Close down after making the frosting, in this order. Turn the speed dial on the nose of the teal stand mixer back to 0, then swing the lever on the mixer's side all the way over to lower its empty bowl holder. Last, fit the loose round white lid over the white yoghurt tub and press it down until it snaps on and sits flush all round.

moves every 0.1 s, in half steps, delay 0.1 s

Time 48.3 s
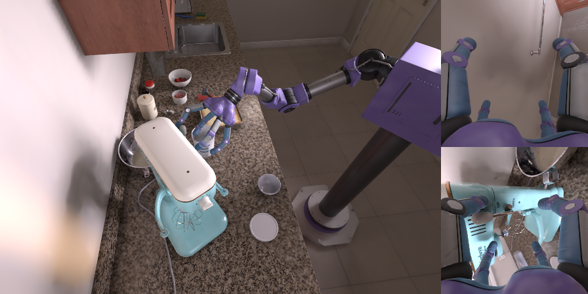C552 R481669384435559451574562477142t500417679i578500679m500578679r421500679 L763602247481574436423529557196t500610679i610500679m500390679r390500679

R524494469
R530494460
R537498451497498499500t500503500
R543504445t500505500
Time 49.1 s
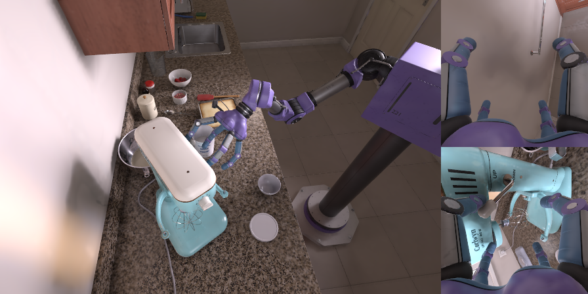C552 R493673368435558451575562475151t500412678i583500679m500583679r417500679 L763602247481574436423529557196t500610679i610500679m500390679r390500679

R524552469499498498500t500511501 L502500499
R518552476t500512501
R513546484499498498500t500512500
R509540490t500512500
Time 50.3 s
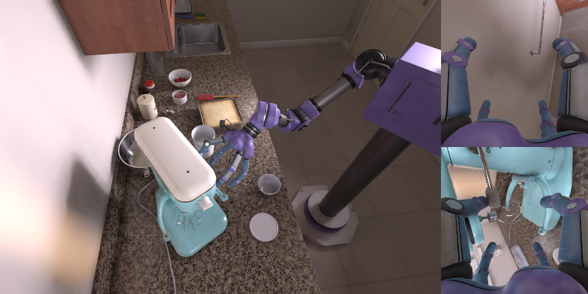C552 R499686361436558449575561475145t500418679i583500679m500583679r417500679 L763602247480574436423529557196t500610679i610500679m500390679r390500679

R536486531t500507501
R545480532500500496500t500502501
R550486519508502488500t500494500
R552502501515502479500t500493500
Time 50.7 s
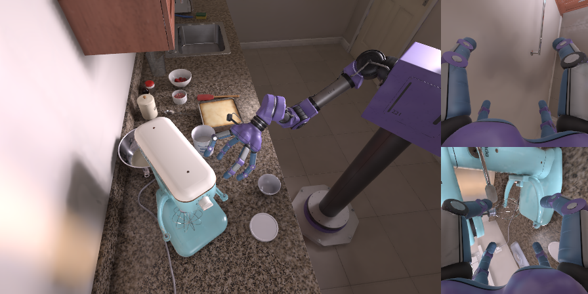C552 R509684367438561451577559475139t500424680i583500679m500583679r417500679 L763602247480574436423529557196t500610679i610500679m500390679r390500679

R559520481519502473500
R566538472522502470500t500497500
R573550461522502470500
R572556454521502472500
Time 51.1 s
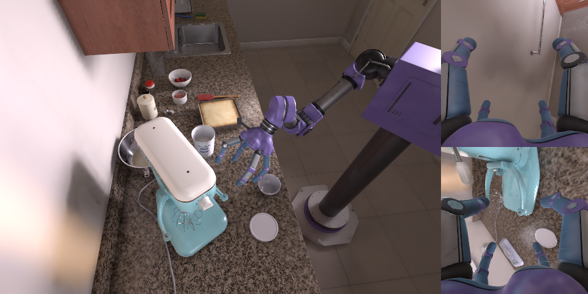C552 R523691362451578461587545481145t500418679i583500679m500583679r417500679 L763602247481574436423529557196t500610679i610500679m500390679r390500679

R570560449521502472500
R566562444520500475500
R559564438520500475500
R554564434520498475500
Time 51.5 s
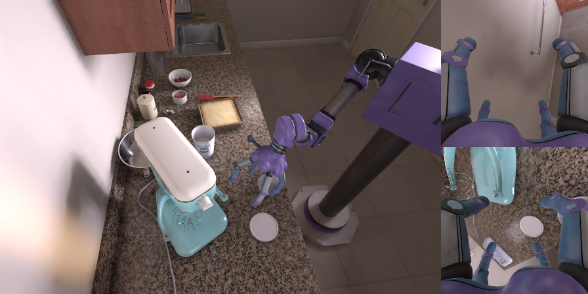C552 R537705350467591474594531486145t500418679i583500679m500583679r417500679 L763602247481574436423529557196t500610679i610500679m500390679r390500679

R545564429520498475500
R536566428521496477500
R528570435521496477500
R522570446518498476500
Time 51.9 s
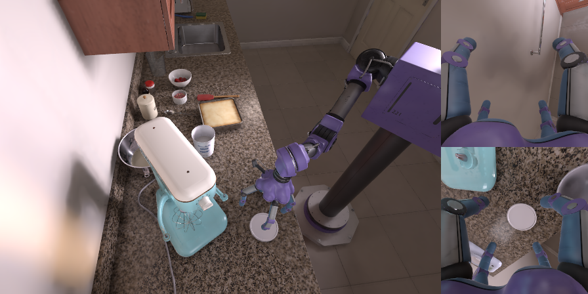C552 R546720336485598488599515492145t500418679i583500679m500583679r417500679 L763602247481574436423529557196t500610679i610500679m500390679r390500679

R516560464515498479500
R511548479511498485500
R508536488508500488500
R506528493505500491500
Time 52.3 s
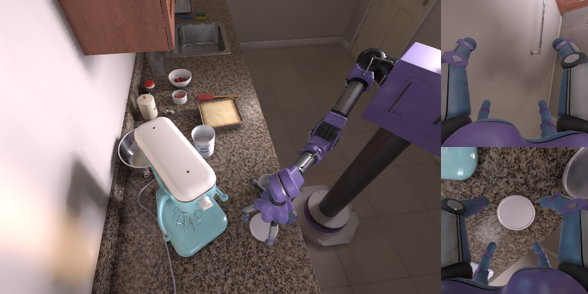C552 R549731330498600499600502493145t500418679i583500679m500583679r417500679 L763602247481574436423529557196t500610679i610500679m500390679r390500679

R503514497502500495500
hold
hold
hold
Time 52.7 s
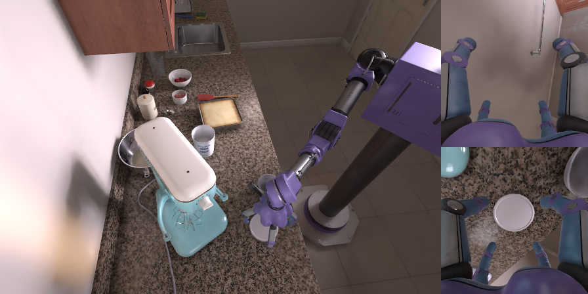C552 R550733330501600500600499493145t500418679i583500679m500583679r417500679 L763602247480574436423529557196t500610679i610500679m500390679r390500679

R498526501t500501500i499500500r501500500
R496552501m500499500
R499556503
R498542501
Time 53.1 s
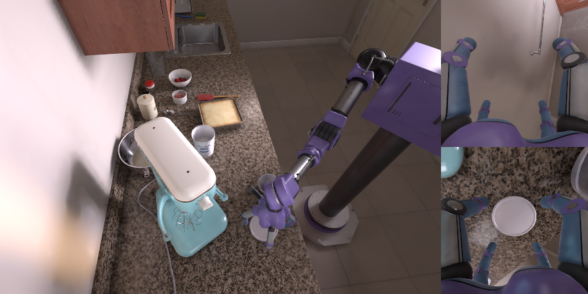C552 R549741330501600500600499493144t500418679i582500679m500582679r418500679 L763602247480574436423529557196t500610679i610500679m500390679r390500679

R498530501
R498524501
R498518501
R500514500
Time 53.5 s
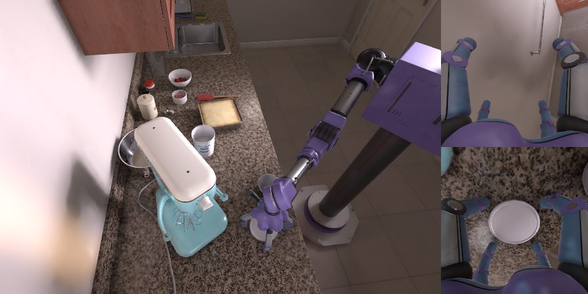C552 R549746330501600500600499493144t500418679i582500679m500582679r418500679 L763602247480574436423529557196t500610679i610500679m500390679r390500679

hold
hold
hold
Rt500511500i488500500m500489500r512500500
hold
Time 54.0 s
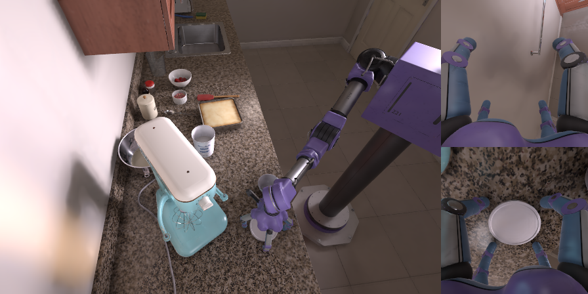C552 R549746330500600500600500493141t500421679i582500679m500581679r419500679 L763602247480574436423529557196t500610679i610500679m500390679r390500679

Ri488500500m500489500r512500500
Rt500504500i488500500m500488500r512500500
Rt500508500i489500500m500489500r510500500
Rt500509500i495500500m500495500r505500500
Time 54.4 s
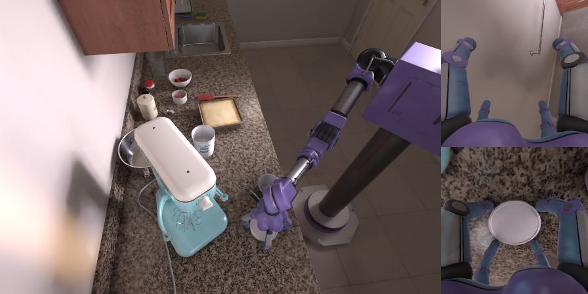C552 R549746330500600500600500493118t500431679i569500679m500568679r432500679 L763602247480574436423529557196t500610679i610500679m500390679r390500679

Rt500500499i499500500m500499500r501500500
Rt500502499i494500500m500494499r506500499
Rt500505499i489499499m500489499r511499499
Ri490500499
Rm500491499r510500499
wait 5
R501498502
R501488502
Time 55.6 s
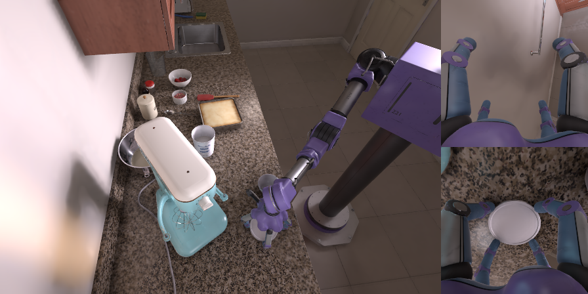C552 R549746330500600500600500493115t500432679i568500679m500567679r433500679 L763602247480574436423529557196t500610679i610500679m500390679r390500679

R500474500
R500464500
R494456511499502503500
R487448522497504503500
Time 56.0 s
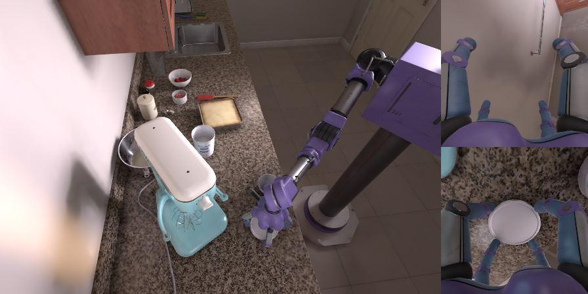C552 R549740331500600500600500493115t500432679i568500679m500567679r433500679 L763602247480574436423529557196t500610679i610500679m500390679r390500679

R476440542495504504500
R467436558496504506500
R459440570496504506500
R452448575496506506500
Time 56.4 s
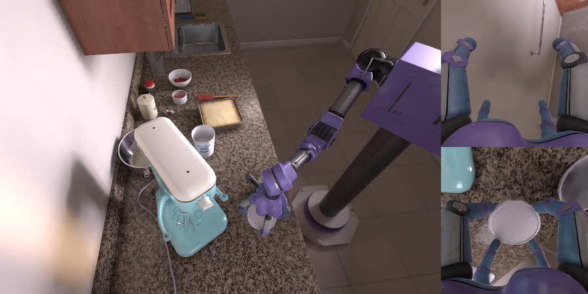C552 R543728340495600496599504490115t500432679i568500679m500567679r433500679 L763602247480574436423528557196t500610679i610500679m500390679r390500679

R445456578496504506500
R443462578496504506500
R441464579496504506500
R441466579496504506500
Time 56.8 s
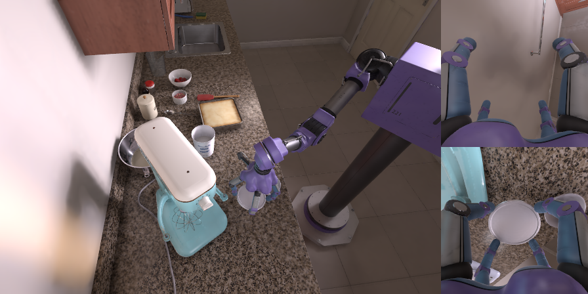C552 R532718357490599492599509486115t500432679i568500679m500567679r433500679 L763602247480574436423528557196t500610679i610500679m500390679r390500679

R441468579498502505500
R443466578497502503500
R443464578497502503500
R442462577497504503500
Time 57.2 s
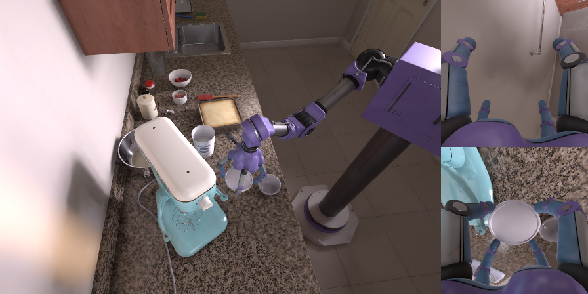C552 R519711374486598489598512484115t500432679i568500679m500567679r433500679 L763602247480574436423528557196t500610679i610500679m500390679r390500679

R442464577497504503500
R441466579
R441468579501504502500
R441470579502504499500
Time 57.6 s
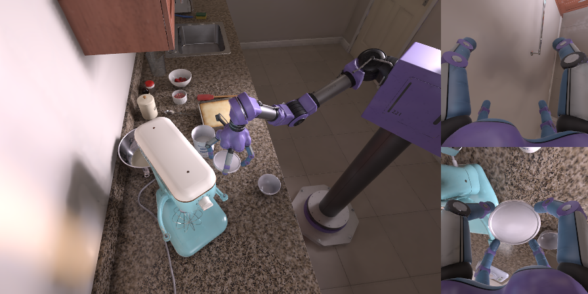C552 R507703391484598488597514482115t500432679i568500679m500567679r433500679 L763602247480574436423528557196t500610679i610500679m500390679r390500679

R443476578506504498500
R444482582507506495500i490499499
R448486581509506494500
R453490578509506494500
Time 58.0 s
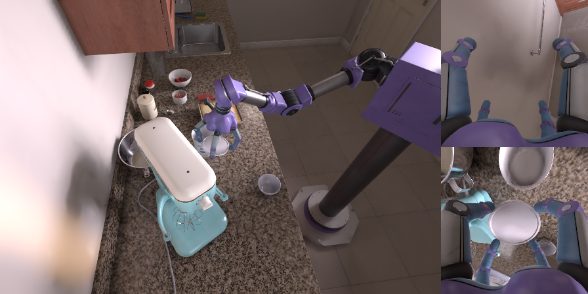C552 R495699408487599492597511479115t500432679i568500679m500567679r433500679 L763602247480574436423528557196t500610679i610500679m500390679r390500679

R464496568508506493500
R474498555506504493500
R482500541505502496500
R486500531504502499500
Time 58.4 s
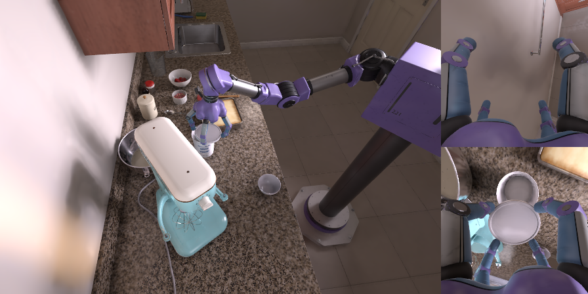C552 R488698422492600497597507477115t500432679i568500679m500566679r433500679 L763602247480574436423528557196t500610679i610500679m500390679r390500679

R494500517
hold
R500500500
hold
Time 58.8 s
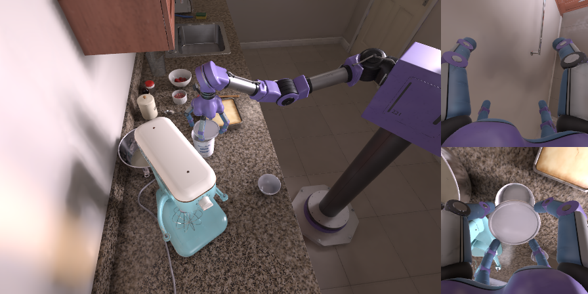C552 R487698425493600498597506476115t500432679i568500679m500566679r433500679 L763602247480574436423529557196t500610679i610500679m500390679r390500679

hold
hold
R491520514
R481538529
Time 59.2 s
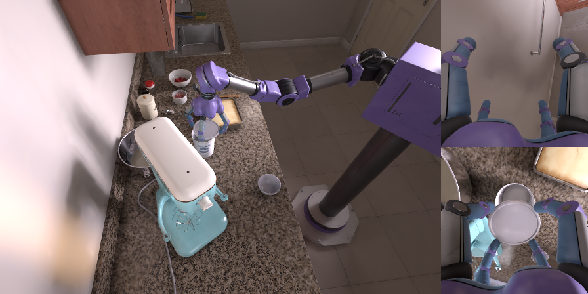C552 R486699426493600498597507476115t500432679i568500679m500566679r433500679 L763602247480574436423528557196t500610679i610500679m500390679r390500679

R481542533
R485532523500500500500
R491526514
R496524506
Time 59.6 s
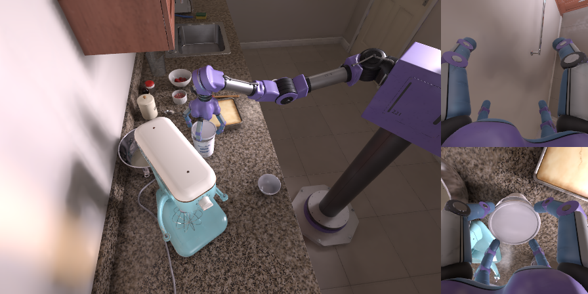C552 R483707431493600498597506476115t500432679i568500679m500566679r433500679 L763602247480574436423528557196t500610679i610500679m500390679r390500679

R499518503
R500514500
R499514498
R500516500
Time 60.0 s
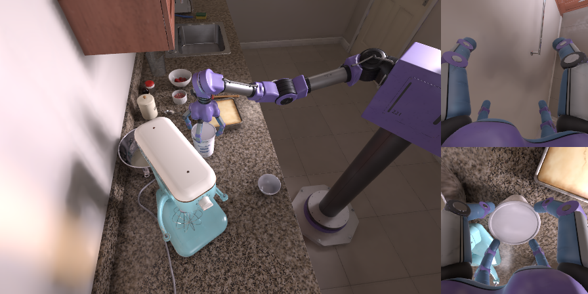C552 R483710432493600499597506476115t500432679i568500679m500566679r433500679 L763602247480574436423529557196t500610679i610500679m500390679r390500679

R497510499i490500499r509499499
R496504500
R495500498
R493500498
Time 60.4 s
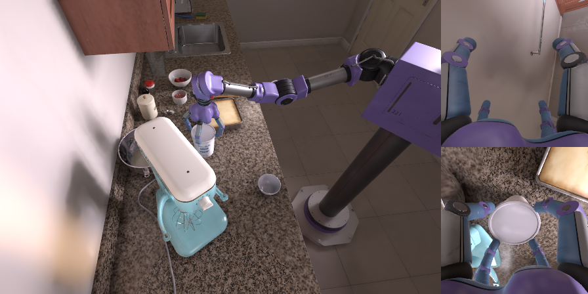C552 R482712432493600499597506476115t500432679i568500679m500566679r433500679 L763602247480574436423529557196t500610679i610500679m500390679r390500679

R493504498500500496500
R495506498503500490500
R497506499503500490500
R500504500502500495500 L500500500
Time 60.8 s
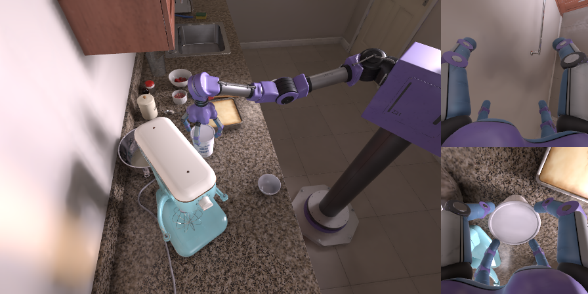C552 R481713431499600500597501476115t500432679i568500679m500566679r433500679 L763602247481574436423529557196t500610679i610500679m500390679r390500679

R502506499501500497500
R502506499
hold
hold
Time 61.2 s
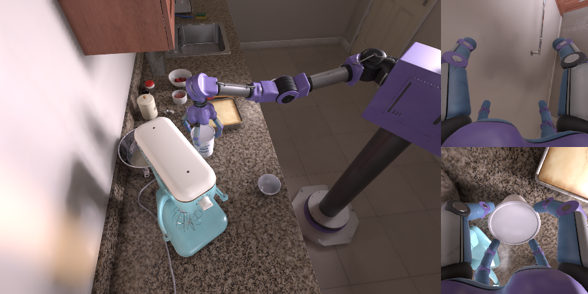C552 R482713431500600500597500476115t500431679i568500679m500566679r433499679 L763602247480574436423529557196t500610679i610500679m500390679r390500679

R500508500
R500510500
R500512500
R500516500
R502518499
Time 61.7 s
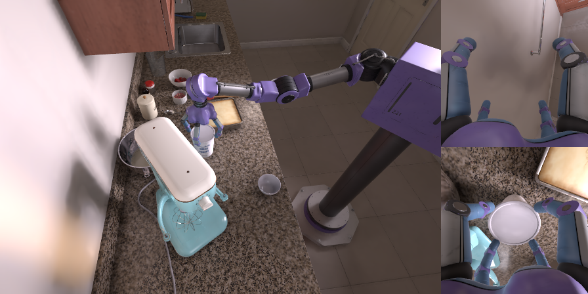C552 R481714431500600500597500476115t500431679i568500679m500566679r433499679 L763602247480574436423528557196t500610679i610500679m500390679r390500679

R502520499
hold
hold
R500510500t500508499i487500499m501489499r513501499
